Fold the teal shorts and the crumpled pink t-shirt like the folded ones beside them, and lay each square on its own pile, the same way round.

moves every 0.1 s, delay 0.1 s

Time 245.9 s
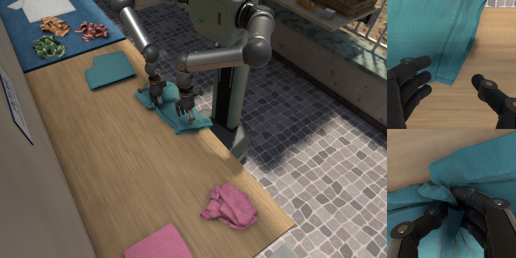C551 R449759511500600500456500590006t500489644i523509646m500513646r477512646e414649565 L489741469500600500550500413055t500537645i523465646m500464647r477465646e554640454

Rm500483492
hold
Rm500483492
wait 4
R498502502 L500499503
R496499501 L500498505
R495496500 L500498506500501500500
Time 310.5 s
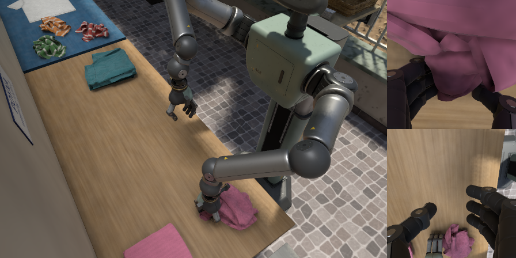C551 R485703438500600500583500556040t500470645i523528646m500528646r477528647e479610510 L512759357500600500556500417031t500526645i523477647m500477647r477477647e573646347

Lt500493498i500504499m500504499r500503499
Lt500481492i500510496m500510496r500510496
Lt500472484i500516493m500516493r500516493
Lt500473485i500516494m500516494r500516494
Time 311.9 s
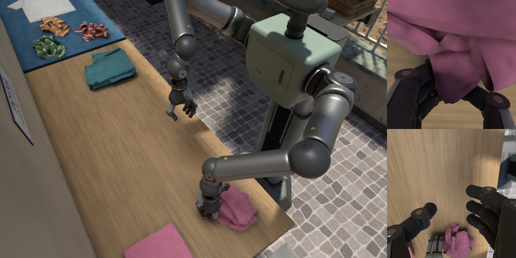C551 R485703438500600500583500556040t500470645i523528646m500528646r477528647e479610510 L512759357500600500556500417003t500507642i523494645m500487647r477494644e573646347

Lt500502501m500505499
Lt500502501i500499501m500504499r500498501
hold
Lt500501501
Lt500501501i500499500
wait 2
Lt500485492i500498500m500514493r500497500
Lm500517492r500497501
Lt500486493i500498500
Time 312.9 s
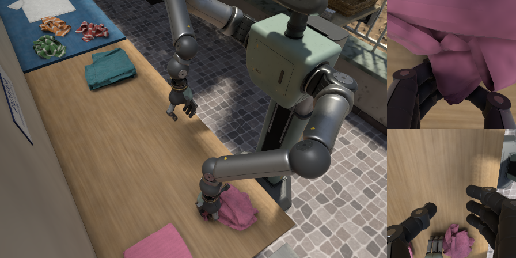C551 R485703438500600500583500556040t500470645i523528646m500528646r477528647e479610510 L512759357500600500556500417002t500510644i523490646m500490646r477490646e573646347

Lm500514493
Lm500513493
hold
hold
Lm500515493
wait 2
R499499502t500497500i500503500m500503500r500503500 L501494501
R497498504t500493500i500507500m500507500r500507500 L502487502499500501500
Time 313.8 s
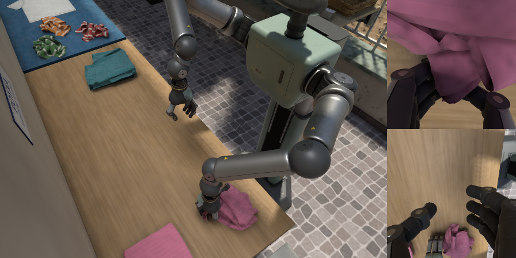C551 R485703438500600500583500556040t500470645i523528646m500528646r477528647e479610510 L512759357500600500556500417002t500508643i523489646m500489646r477488647e573646347

R496497506499500500500t500490500i500510500m500510500r500510500 L502483502
R496497506498500500500t500488500i500511500m500512500r500511500 L502483503
R496497506t500490500i500509500r500509500 L502481504500500501500
R495497506499500500500m500506500 L501479503499500501500
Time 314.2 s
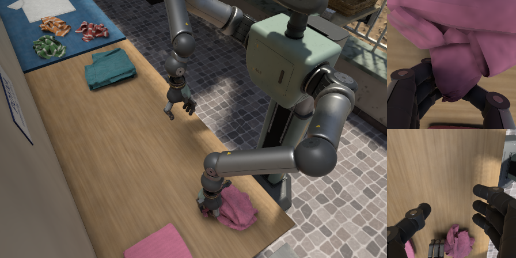C551 R483703440500600498583501556061t500460645i523539647m500539647r477539647e479611513 L512752358499600499556500417002t500508643i523489646m500489646r477488647e575642346

R495497507498500500500 L502478502499500501500
R494497507498500500500 L502477503499500501500
R494496507498500500500 L501475504499500501500e503485502
R493496508498500500500 L501475504499500501500e504484502
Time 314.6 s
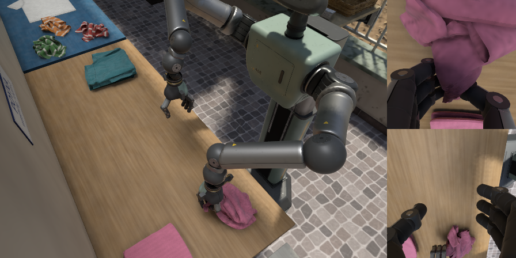C551 R480701442501600496583502556069t500456645i523542647m500543647r477542647e478611518 L513743358497600498556500417002t500508643i523489646m500489646r477488647e579637345

R493496508498500500500 L501473504499501502500e506486501
R493496508498500500500 L500472504498502503500e506485502
R493496508498500500500 L500470503497502503500
R492496509497500500500 L501470504497502503500
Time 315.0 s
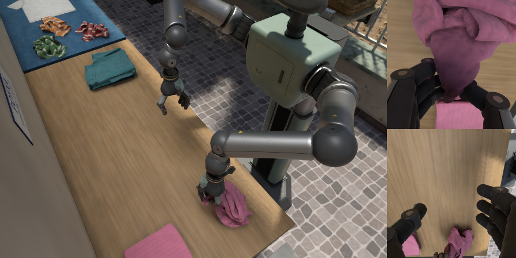C551 R476700446501600492583503556069t500456645i523542647m500543647r477542647e478612525 L512730360493600495554500416002t500508643i523488646m500489646r477488647e583628346

R491495509497500500500 L500468505497503504500
R491495509498500500500 L500468506496503504500
R491495510498500500500 L500467505496503504500
R492496510497500499500 L499466505497503504500
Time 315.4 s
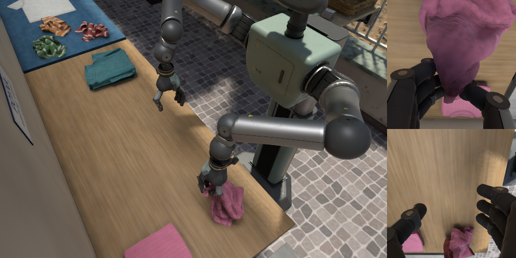C551 R471698450501599489582505556069t500456645i523542647m500543647r477542647e478613532 L512716362486599490551498414002t500508643i523488646m500489646r477488647e588621346

R491496510497500499500 L499465506497504504500e508481506
R491495510498499500500 L499465507496504504500
R490495510498499500500 L498465507496503504500
R491495510497500500500 L498466507496503504500
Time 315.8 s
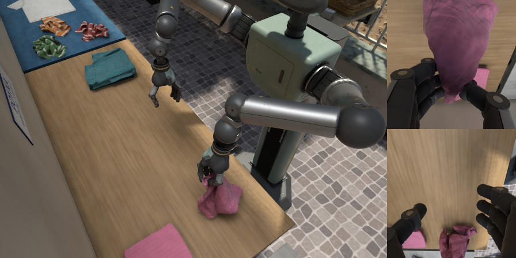C551 R468697453502599485582506557069t500456645i523542647m500543647r477542647e478615537 L511703364480597486546497412002t500508643i523488646m500489646r477488647e591615348

R491495510497500500500 L498466507496504504500
R491495510497500500500e503501512 L497465508496504505500
R491495510497500500500 L496467508496503504500e505480512
R491495510497500500500 L496468508495504503500e505474518
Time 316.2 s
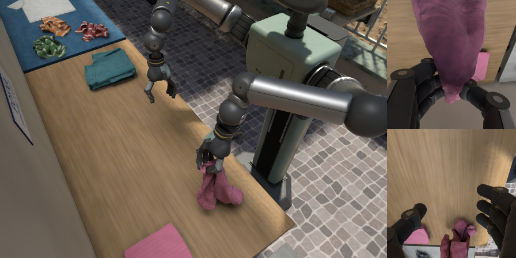C551 R463695457503598481582509556069t500456645i523542647m500543647r477542647e479616543 L509688367472594482542495409002t500508643i523488646m500489646r477488647e595609351

R490495510497500500500 L495467509495504503500e504476518
R490495510498500500500 L494467511495504503500e501482515
R490495509498500500500 L493469511495504503500e498485514
R491495509497500500500 L492470511495505503500e497486514
